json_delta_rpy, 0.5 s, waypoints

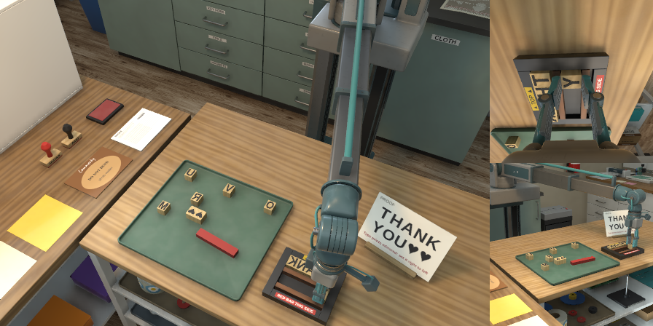R 974 257 45, 0 -1 -100, 100 0 0, 29. Camera 1484 329 997, -60 -32 -73, -47 88 0

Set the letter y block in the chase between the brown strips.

{"arm": {"position": {"x": -0.5, "y": 1.6, "z": -7.2}, "grip": 0.22}}
